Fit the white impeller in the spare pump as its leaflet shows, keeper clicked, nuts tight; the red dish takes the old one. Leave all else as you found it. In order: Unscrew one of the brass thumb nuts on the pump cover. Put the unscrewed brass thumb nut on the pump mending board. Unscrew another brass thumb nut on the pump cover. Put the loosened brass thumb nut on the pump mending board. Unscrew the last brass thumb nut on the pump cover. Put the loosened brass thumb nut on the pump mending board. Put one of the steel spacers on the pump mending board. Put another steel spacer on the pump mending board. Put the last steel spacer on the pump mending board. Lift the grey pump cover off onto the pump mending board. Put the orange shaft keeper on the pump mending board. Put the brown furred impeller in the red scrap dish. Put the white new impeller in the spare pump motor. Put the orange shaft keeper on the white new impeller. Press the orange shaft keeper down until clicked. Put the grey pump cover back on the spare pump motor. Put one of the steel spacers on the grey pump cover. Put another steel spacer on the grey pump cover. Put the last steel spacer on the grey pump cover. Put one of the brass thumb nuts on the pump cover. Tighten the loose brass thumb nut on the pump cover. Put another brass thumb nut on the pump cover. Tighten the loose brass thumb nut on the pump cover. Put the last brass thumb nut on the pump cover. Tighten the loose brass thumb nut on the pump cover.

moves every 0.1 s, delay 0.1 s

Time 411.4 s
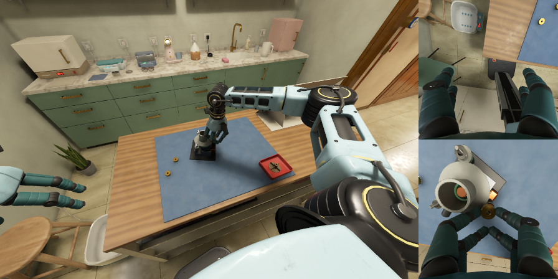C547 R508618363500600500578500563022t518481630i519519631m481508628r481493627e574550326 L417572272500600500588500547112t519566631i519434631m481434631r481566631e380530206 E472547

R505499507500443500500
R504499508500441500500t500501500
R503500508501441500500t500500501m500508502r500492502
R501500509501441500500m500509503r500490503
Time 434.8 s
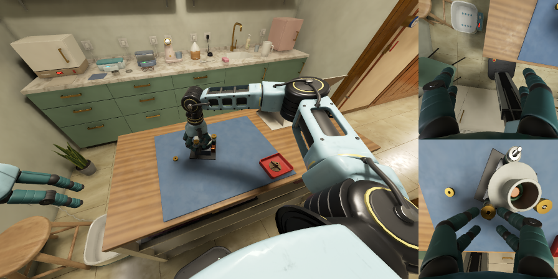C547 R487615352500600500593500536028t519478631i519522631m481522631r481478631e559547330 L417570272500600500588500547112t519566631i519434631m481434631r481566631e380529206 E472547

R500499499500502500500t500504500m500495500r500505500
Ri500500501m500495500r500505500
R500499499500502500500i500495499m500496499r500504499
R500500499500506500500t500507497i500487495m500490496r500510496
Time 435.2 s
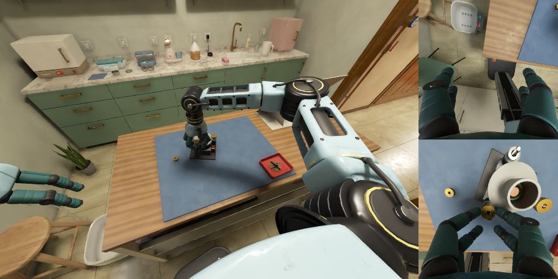C547 R487615352500600500594500535023t519481631i519520632m481517631r481484631e559547330 L417570272500600500588500547112t519566631i519434631m481434631r481566631e380529206 E472547

R497500499500523500500t500511496i500480492m500484493r500516493
R494501498500542500500t500512495i500480491m500485493r500515493
R491500499500557500500t500513496i500480492m500489495r500511495
R490500500500563500500e488497501
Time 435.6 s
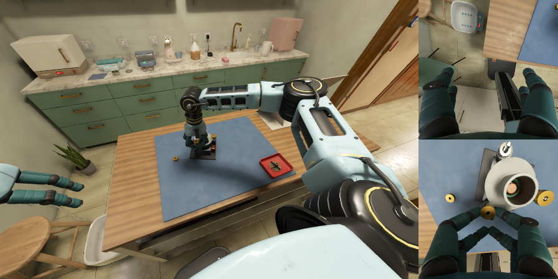C547 R485615352500600500600500506019t519482630i519517631m481506627r481494627e557548330 L417570272500600500588500547112t519566631i519434631m481434631r481566631e380529206 E472547

R491500502500564500500
R491500504500565500500i500480492
R493500506500565500500
R494500507500565500500
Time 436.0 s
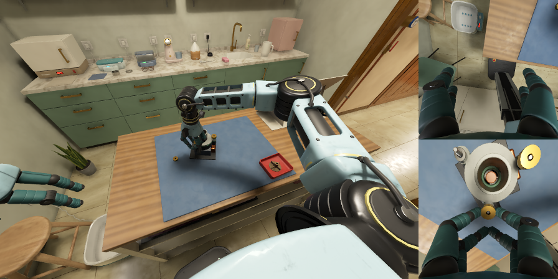C547 R482615353501600500577499437018t519483630i519517631m481506627r481494627e553547331 L417570272500600500588500547112t519566631i519434631m481434631r481566631e380529206 E472547

R496500508501565500500
R497500508501562500500
R499500506501544500500
R500500503500524501500
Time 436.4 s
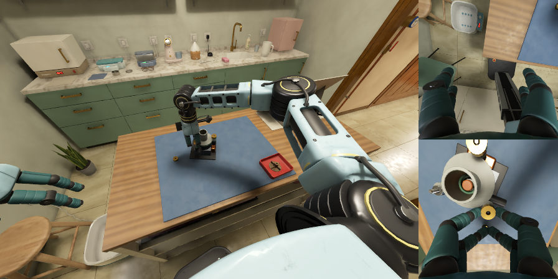C547 R480615356501600500515500401018t519483631i519517631m481506627r481494627e551547331 L417570272500600500588500547112t519566631i519434631m481434631r481566631e380529206 E472547

hold
hold
R500500499500500500500
hold
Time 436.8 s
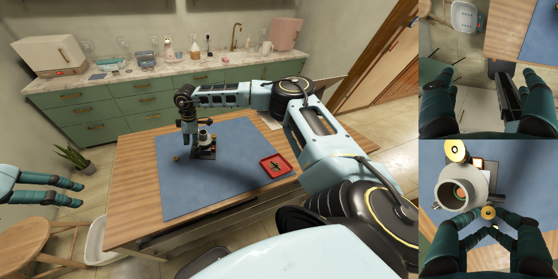C547 R480615357500600500502500400018t519483631i519517631m481506627r481494627e551547331 L417570272500600500588500547112t519566631i519434631m481434631r481566631e380529206 E472547

hold
R501499499500499500500t500506498i500489496m500496498r500504498
R501499498500495500500t499500500i500501500m500499500r500499500
R501499496500478500500t500498500i500502500m500502500r500498500e502497499
R502499493500458500500t500496500i500504500m500504500r500496500e501498500
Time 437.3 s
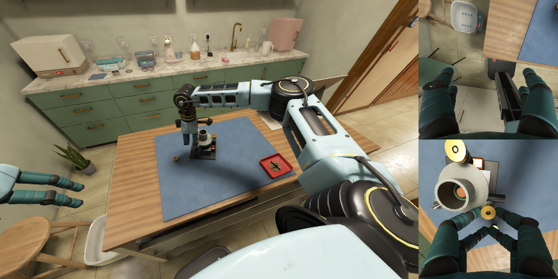C547 R480615356501600500506500400021t519482631i519519631m481507627r481493627e551547331 L417570272500600500588500547112t519566631i519434631m481434631r481566631e380529206 E472547

R504499490500443500500t500496500i500504500m500505500r500496500e504499500
R506499490500436500500t500498500r500497500e506501500
R508499491500435500500t500499500i500501500m500508502r500492502e510501499
R509499493500434500500m500509503r500491503e511502499
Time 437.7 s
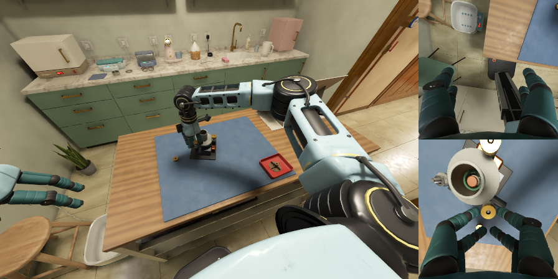C547 R481615354501600500564500423028t519478631i519522631m481511627r481489627e554547331 L417571272500600500588500547112t519566631i519434631m481434631r481566631e380529206 E472547

R510499494500434500500m500509503r500491503e511502499
R511500496500434500500t500499500m500507502r500493502e511502499
R511500498500434500500e510502499
R511500500500438500500m500503501r500497501e509501499
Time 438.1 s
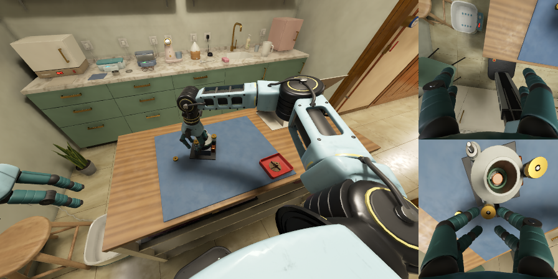C547 R484615352500600500599500488029t519478631i519522631m481520630r481480630e557547330 L417570272500600500588500547112t519566631i519434631m481434631r481566631e380529206 E472547

R508499500500456500500
R505500500500476500500
hold
hold
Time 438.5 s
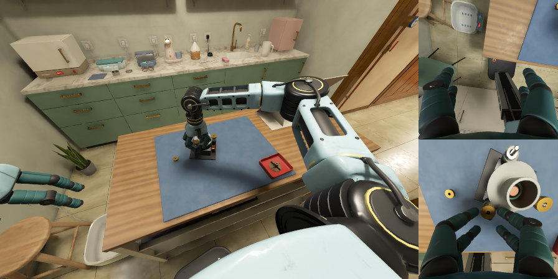C547 R487615352500600500593500536029t519477631i519522631m481522631r481478631e559547330 L417571272500600500588500547112t519566631i519434631m481434631r481566631e380529206 E472547

R500499499
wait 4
R500499499
hold
hold
Rt500504500i500495500m500495500r500505500
R501500499500501500500
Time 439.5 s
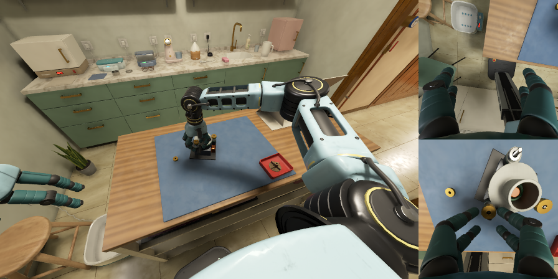C547 R486615352500600500593500536029t519477631i519522631m481522631r481478631e559547330 L417571272500600500588500547112t519566631i519434631m481434631r481566631e380529206 E472547

R501500499500502500500t500504500i500495500
Rt500504500i500501500m500495500r500505500
R500499498500502500500t500504500i500501500
R499499498500505500500t500501500i500496499m500498499r500502499
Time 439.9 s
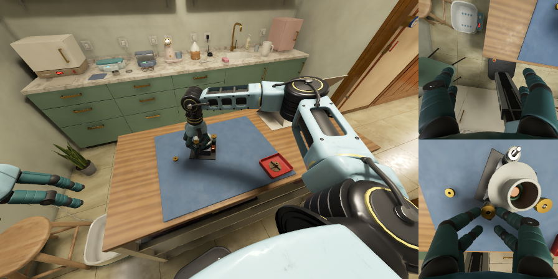C547 R486615352500600500594500535022t519482631i519520631m481517631r481484631e559547330 L417571272500600500588500547112t519566631i519434631m481434631r481566631e380529206 E472547

R497500498500523500500t500505498i500488496m500492497r500508497
R494501498500542500500t500509496i500480493m500485494r500515494
R491501499500557500500t500511495i500479492m500484493r500516493
R490500500500563500500t500513495i500480492m500487494r500513494
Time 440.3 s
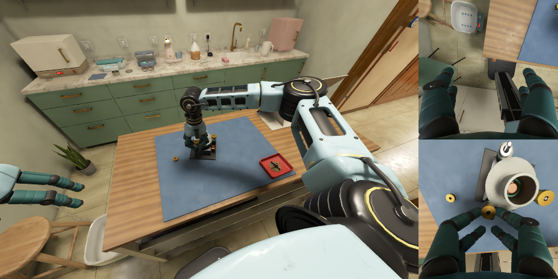C547 R485615352500600500600500506018t519483630i519517631m481507628r481493628e557548330 L417570272500600500588500547112t519566631i519434631m481434631r481566631e380529206 E472547

R490500502500564500500i500480492m500491496
R491500504500565500500e487499501
R492500505500565501500t500512496e490496500
R494500507501565501500
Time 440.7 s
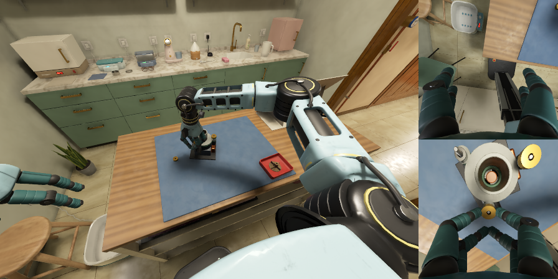C547 R482615353501600500577499437018t519484630i519517631m481506627r481494627e553547331 L417571272500600500588500547112t519566631i519434631m481434631r481566631e380529206 E472547

R495500508501565500500
R497500508500562500500
R498500505500544500500
R499500502500524500500
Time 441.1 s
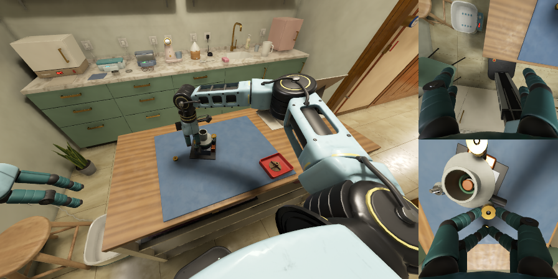C547 R480615356501600500515500401018t519484630i519517631m481506627r481494627e551546331 L417570272500600500588500547112t519566631i519434631m481434631r481566631e380529206 E472547

hold
R500500499
hold
hold
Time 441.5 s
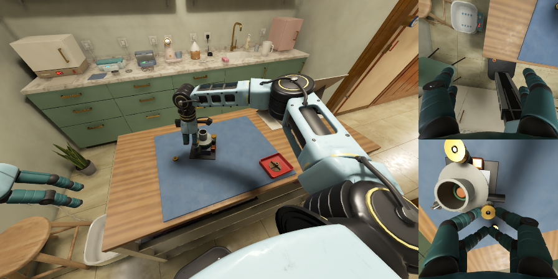C547 R480615357501600500502500400018t519483630i519517631m481506627r481494627e550546331 L417570272500600500588500547112t519566631i519434631m481434631r481566631e380529206 E472547

R500499498500499501500t500506498i500490497m500496498r500504498
R500498498500495501500t500499500i500499500m500499500r500499500
R501498495500477501500t500498500i500502500m500502500r500498500
R502499492500457500500t500496500i500504500m500504500r500496500
R503499490500442500500t500496500i500504500m500505500r500496500
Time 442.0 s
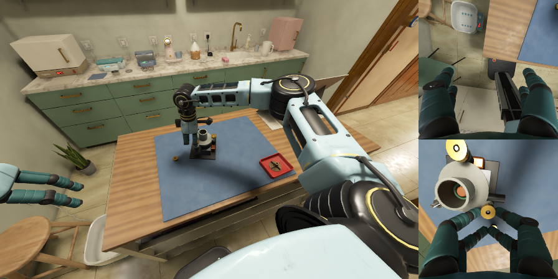C547 R480615356500600500515500401022t519481631i519519631m481507628r481492628e552546331 L417570272500600500588500547112t519566631i519434631m481434631r481566631e380529206 E472547

R505499490500436500500
R508500491500434500500t500499500m500506501r500495501
R510500493501434500500m500508502r500492502e510498499
R511500494500434500500m500509503r500491503
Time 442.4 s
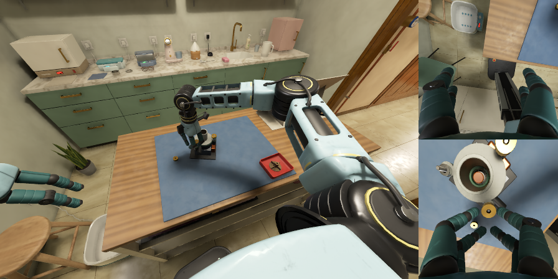C547 R482615353500600500577500436028t519478631i519522631m481513628r481488628e555547331 L417570272500600500588500547112t519566631i519434631m481434631r481566631e380529206 E472547

R511499496500434500500m500508502r500492502
R511499498500435500500r500494502
R510499500500438500500m500503501
R508500500500456500500m500502501
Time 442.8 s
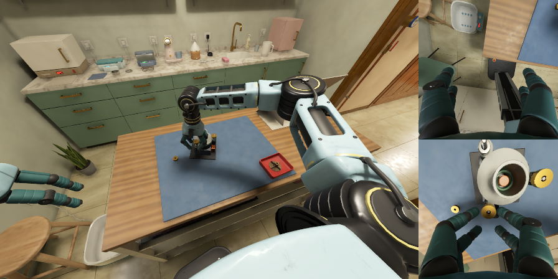C547 R485614352500600500600500507028t519478631i519522631m481521630r481479631e558547330 L417570272500600500588500547112t519566631i519434631m481434631r481566631e380529206 E472547

R505500500500476500500
R502500499500491500500
hold
hold
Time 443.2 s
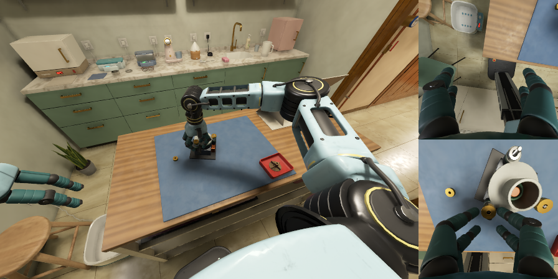C547 R486615352500600500593500536028t519478631i519522631m481522631r481478631e559547330 L417570272500600500588500547112t519566631i519434631m481434631r481566631e380529206 E472547

hold
R501499499500501500500t500504500i500495500m500495500r500505500
R501499499500502500500
Ri500495500m500495500r500505500
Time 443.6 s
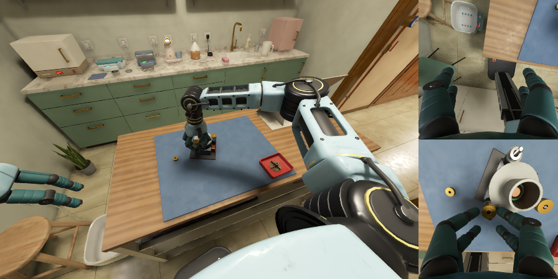C547 R486615352500600500593500536024t519481631i519520631m481520631r481481631e559547330 L417570272500600500588500547112t519566631i519434631m481434631r481566631e380529206 E472547

R500500499500502500500t500504501i500500499m500495500r500505500
R500500499500502500500t500502500i500495499m500496499r500504499
R499500499500506500500t500506498i500487496m500490496r500510496
R497500499500523500500t500510495i500479492m500484493r500516493
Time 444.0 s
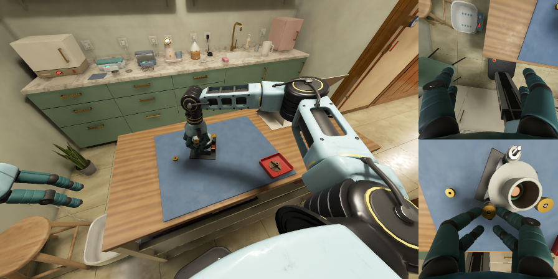C547 R486615352500600500594500533021t519482631i519520631m481514630r481486630e559547330 L417570272500600500588500547112t519566631i519434631m481434631r481566631e380529206 E472547

R494499498500542500500t500511495i500478491m500484493r500515493
R491499499500556500500t500513495i500478491m500488494r500512494e490497501
R490499500500562500500m500491496r500509496e488496501
R490499502501564500500
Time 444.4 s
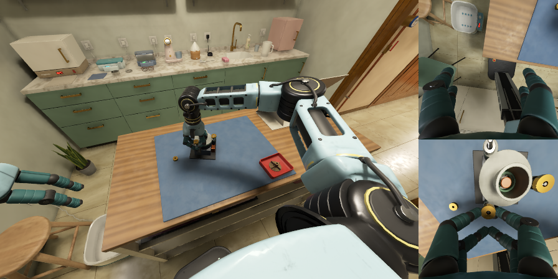C547 R484615352500600500598500479018t518483630i519518631m481506627r481494627e556547330 L417570272500600500588500547112t519566631i519434631m481434631r481566631e380529206 E472547

R491499504501565500500
R492499506500565500500
R493499507500565501500
R495499508500565500500
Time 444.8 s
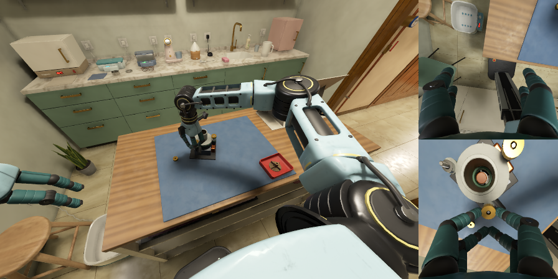C547 R481615354501600500557499418018t518483630i519518631m481506627r481494627e553547331 L417570272500600500588500547112t519566631i519434631m481434631r481566631e380529206 E472547

R497499508501562500500
R498499505500544500500
R499499502501524500500
hold
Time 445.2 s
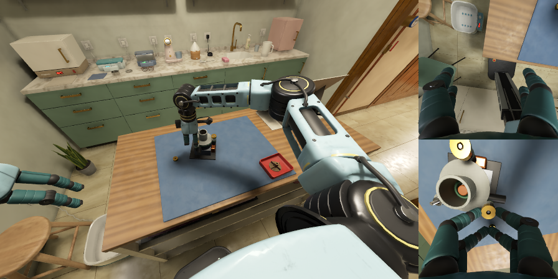C547 R480615356501600500504500400018t519483630i519517631m481506627r481494627e551547331 L417570272500600500588500547112t519566631i519434631m481434631r481566631e380529206 E472547

hold
R500499499500500500500
hold
hold
hold
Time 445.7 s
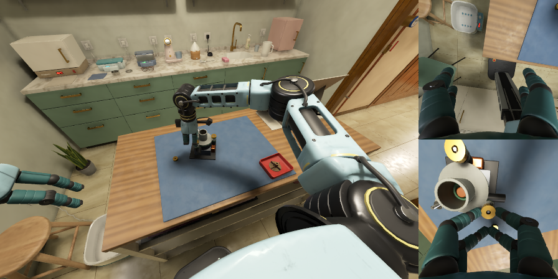C547 R480615357501600500502500400018t519483630i519517631m481506627r481494627e551547331 L417570272500600500588500547112t519566631i519434631m481434631r481566631e380529206 E472547

R500499498500499500500t500506498i500489497m500496498r500504498
R500499498500495500500t500499500i500499500m500499500r500499500
R501499495500477500500t500498500i500502500m500502500r500498500e499497500
R502499492500457500500t500496500i500504500m500504500r500496500
R504499490500442500500i500504500m500505500r500496500
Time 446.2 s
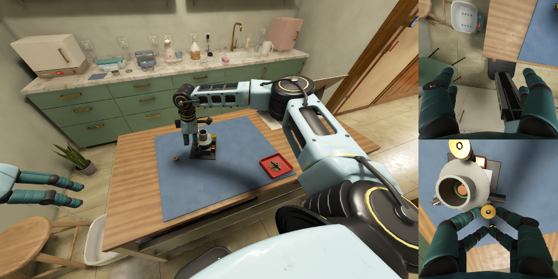C547 R480615356501600500523500403024t519480630i519520631m481508628r481492627e551547331 L417570272500600500588500547112t519566631i519434631m481434631r481566631e380529206 E472547

R506499490500436500500r500497500
R508499491500435500500t500499500m500507501r500493501
R509500493500434500500m500508502r500491502
R510500494500434500500m500509503r500491503
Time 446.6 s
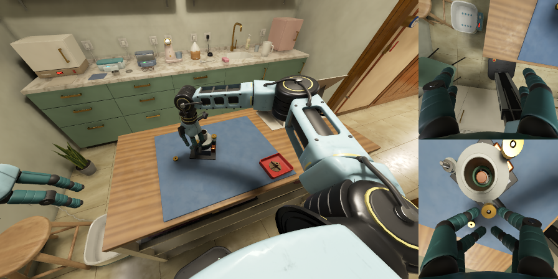C547 R482615353501600500583500444028t519478630i519523631m481514628r481486628e554547331 L417570272500600500588500547112t519566631i519434631m481434631r481566631e380529206 E472547

R511500496500434500500r500493503e510500499
R512499498500434500500t500499501m500505502r500495502e510500499
R511499499500438500500e508498499
R508499500500456500500e507500499
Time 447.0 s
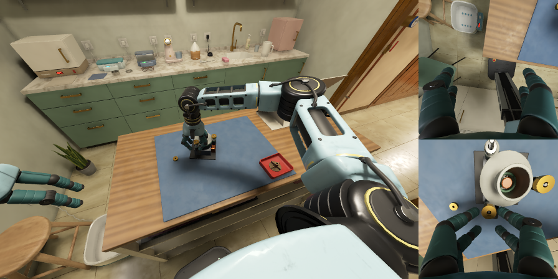C547 R486615352500600500599500516029t519477631i519523631m481521631r481479631e558547330 L417570272500600500588500547112t519566631i519434631m481434631r481566631e380529206 E472547

R504500500500476500500
R502500500m500501500r500499500
hold
hold
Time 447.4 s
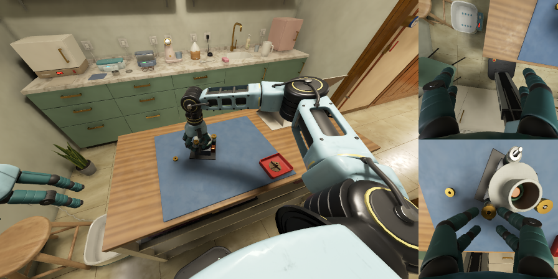C547 R486615352500600500593500536030t519477631i519523631m481522631r481478631e559547330 L417570272500600500588500547112t519566631i519434631m481434631r481566631e380529206 E472547

hold
Rt500506500i500494500m500495500r500505500
R501499499500501500500
R500499499500502500500t500506500i500494500m500495500r500505500
Rt500505500i500499500m500495500r500505500
R500499499500502501500t500504499i500493498m500496499r500504499
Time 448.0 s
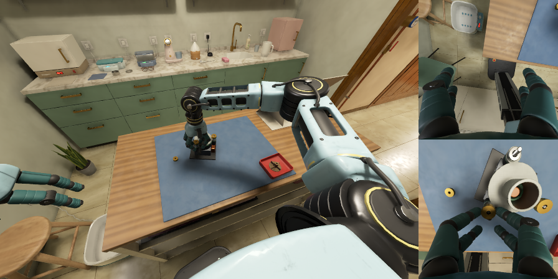C547 R486615352500600500594500535022t519482632i519520632m481518631r481482631e559547330 L417570272500600500588500547112t519566631i519434631m481434631r481566631e380529206 E472547

R500500499500506501500t500509496i500485494m500489496r500511496
R497500498500523500500t500513494i500477490m500484492r500516492
R494500498500542500500m500485493r500515493
R491499499500557500500t500514495i500477491m500489495r500511495
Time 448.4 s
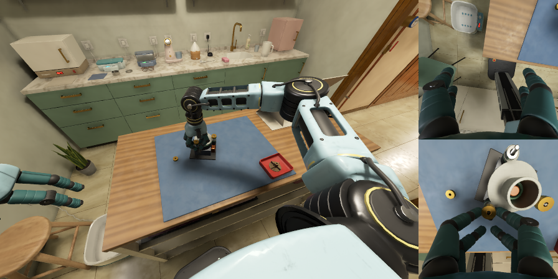C547 R486615352500600500598500521019t518484631i519518631m481507627r481493627e558548330 L417570272500600500588500547112t519566631i519434631m481434631r481566631e380529206 E472547

R490499500500563500500i500478491m500492497r500508497
R491499502500565500500
R491499503500565500500e487498501
R493499505500565500500e489495500
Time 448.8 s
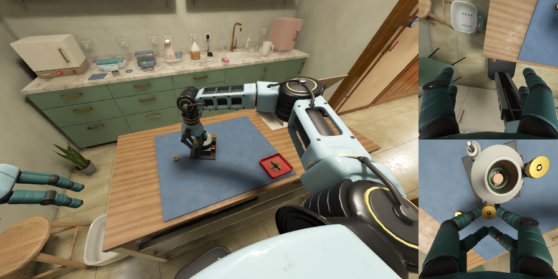C547 R482615353500600500588500452018t518484631i519518631m481506627r481494627e554548331 L417570272500600500588500547112t519566631i519434631m481434631r481566631e380529206 E472547

R494499506500565500500e490496500
R495499507500565500500
R497499508500561500500
R498499505501544500500
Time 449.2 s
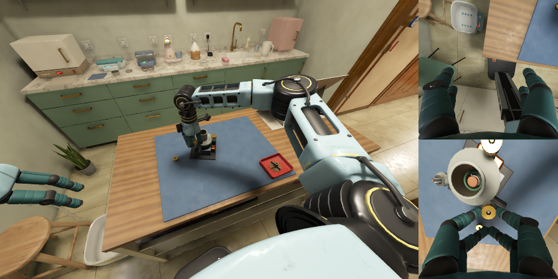C547 R480615355501600499531499405018t519484631i519518631m481506627r481494627e551547331 L417570272500600500588500547112t519566631i519434631m481434631r481566631e380529206 E472547

R499499502501524500500
hold
hold
hold
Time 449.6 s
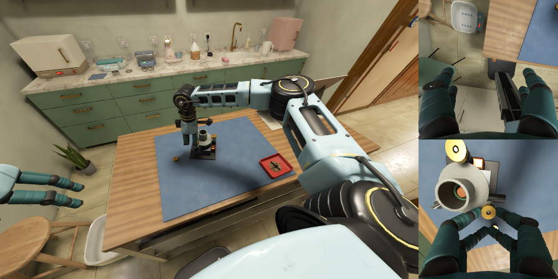C547 R480615357501600500502500400018t519484631i519518631m481506627r481494627e551547331 L417570272500600500588500547112t519566631i519434631m481434631r481566631e380529206 E472547

hold
R500499498500499500500t500507497i500489496m500496498r500504498
R500499498500495500500t499500500i500501500m500499500r500499500
R500499495500477500500t500498500i500502500m500502500r500498500
R501499492500457500500t500496500i500504500m500504500r500496500
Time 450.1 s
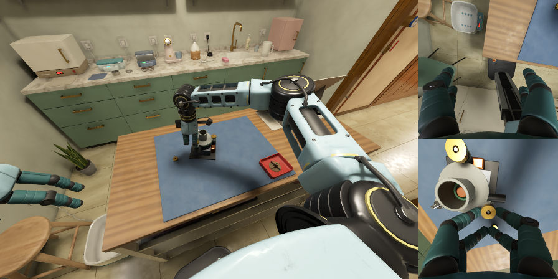C547 R480615356501600500509500400021t518482631i519520631m481507628r481492628e551547331 L417570272500600500588500547112t519566631i519434631m481434631r481566631e380529206 E472547

R504499490500442500500t500494500i500505500m500510501r500491501
R506499490500436500500t500495500i500504500m500512503r500489503
R508500491500435500500t500498500i500501500m500511503r500489503
R510500492500434500500m500508503e510499499
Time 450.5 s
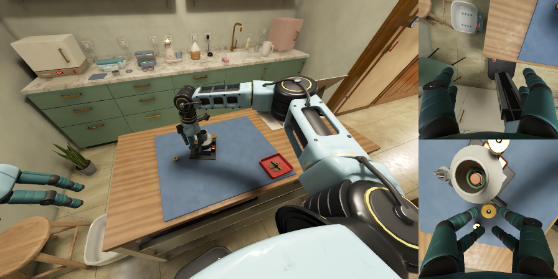C547 R481615353500600500571500429031t518477631i519524631m481517630r481483630e554548331 L417570272500600500588500547112t519566631i519434631m481434631r481566631e380529206 E472547

R510500494500434500500m500505501r500495501
R511499496500434500500r500497501
R511499498500435500500
R511499500500438500500m500501500
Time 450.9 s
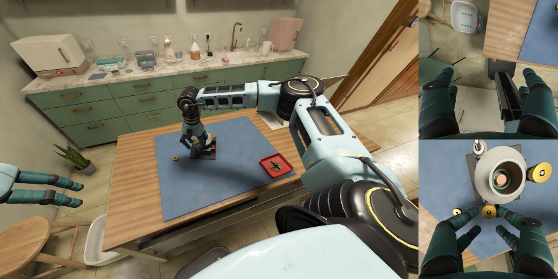C547 R485615352500600500600500498030t518477631i519523631m481522631r481478631e557547330 L417570272500600500588500547112t519566631i519434631m481434631r481566631e380529206 E472547

R508500500500455500500
hold
hold
hold
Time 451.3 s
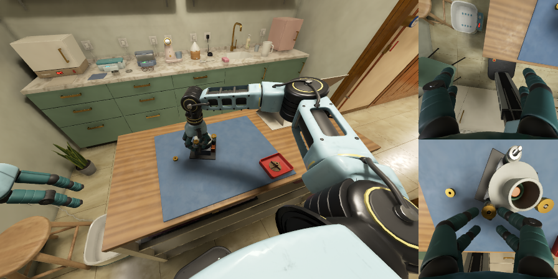C547 R486615352500600500593500536030t518477631i519523631m481522631r481478631e559548330 L417570272500600500588500547112t519566631i519434631m481434631r481566631e380529206 E472547

hold
hold
Rt500505500i500494500m500496500r500505500
R501499499500501500500
R501499499500502500500t500505500i500494500m500496500r500505500
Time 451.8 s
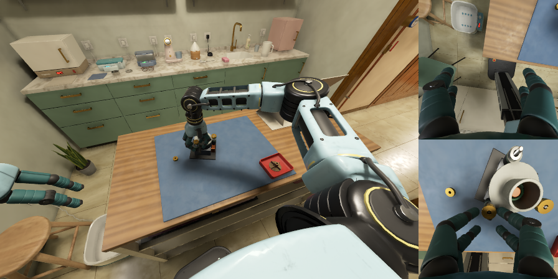C547 R486615352500600500593500536024t518480631i519520632m481520631r481481631e559548330 L417570272500600500588500547112t519566631i519434631m481434631r481566631e380529206 E472547

Rt500505500i500499499m500496500r500505500
R500499499500502500500t500502500i500500499m500496500
R499500499500506500500t500503499i500493498m500497499r500504499
R497500499500523500500t500507497i500485495m500490496r500510496
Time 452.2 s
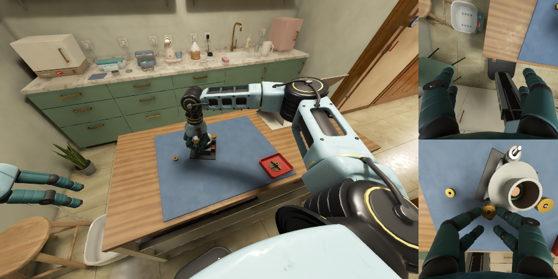C547 R486615352500600500594500533021t518483631i519520631m481516631r481485631e559548330 L417570272500600500588500547112t519566631i519434631m481434631r481566631e380529206 E472547

R494500499500542500500t500512495i500478492m500484493r500516492
R491499499500556500500i500478491m500485493r500515492e489496501
R490499500500563500500t500513495i500478491m500489495r500511495
R490499502500565500500m500492497
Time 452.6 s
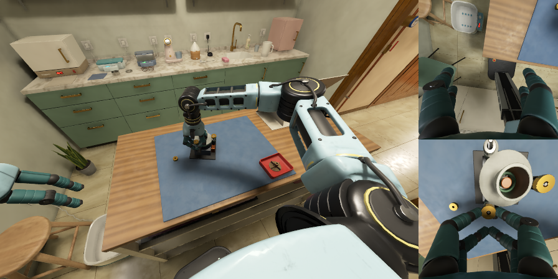C547 R484615352500600500598500479018t518484631i519518631m481507627r481495626e556547330 L417570272500600500588500547112t519566631i519434631m481434631r481566631e380529206 E472547

R491499504500565500500
R492499505500565500500
R494499506501565500500
R495499508501565500500
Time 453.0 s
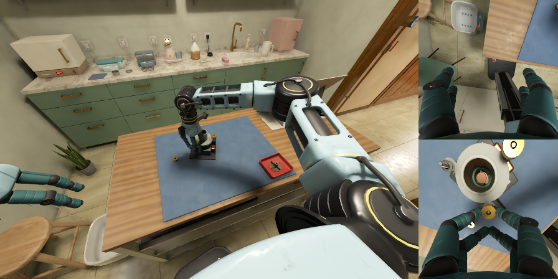C547 R481615354501600500556499417018t518484631i519517631m481507627r481495627e553547331 L417570272500600500588500547112t519566631i519434631m481434631r481566631e380529206 E472547

R497499508500561500500e491496500
R498499505500544500500e493497500
hold
R500499500
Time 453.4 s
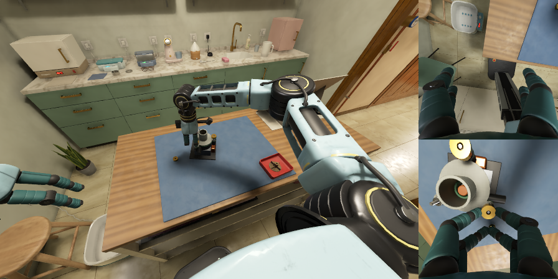C547 R480615356501600500504500400017t518484631i519517631m481507627r481495627e551547331 L417570272500600500588500547112t519566631i519434631m481434631r481566631e380529206 E472547

R500499499
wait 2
Rt500507497i500489496m500496498r500504498
R500499498500495500500t499500500i500499500m500499500r500499500
R501499495500478500500t500498500i500502500m500502500r500498500
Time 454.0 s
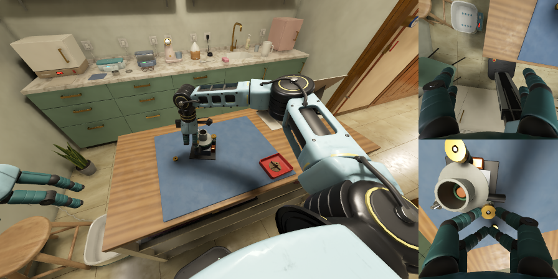C547 R480615357501600500502500400018t518483631i519517631m481507627r481494627e551547331 L417570272500600500588500547112t519566631i519434631m481434631r481566631e380529206 E472547

R502499492500457500500t500496500i500504500m500504500r500496500
R503499490500442500500t501495499i500505499m500509501r500491501
R505500490500436500500t501495500i500505500m500511503r500489503
R508500491500435500500t500498500i500502500m500511503r500489503
